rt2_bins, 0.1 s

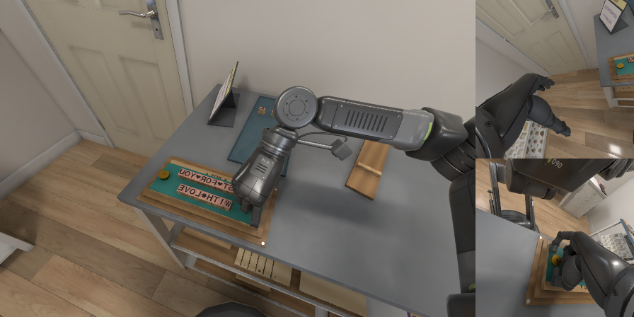R 374 -114 26, 0 0 -100, -69 73 0, 13, tips 7 27 107, 28 66 108, 7 45 70, -10 42 62, -22 41 56. L 385 334 276, 0 0 -100, -100 0 0, 96, tips 15 12 123, 21 -106 124, 4 -106 125, -13 -107 122, -28 -104 102. Base. Head -12 35. Camera 198 -17 406, 64 -17 -75, -20 -98 5

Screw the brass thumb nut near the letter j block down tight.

0 128 128 128 128 128 128 240 129 130 128 127 126 127 128 128 128 128 128 128 128 128 128 128 128 128 128 128 128 0 128 128 128 128 128 128 128 128 128 128 128 128 128 128 128 128 128 128 128 128
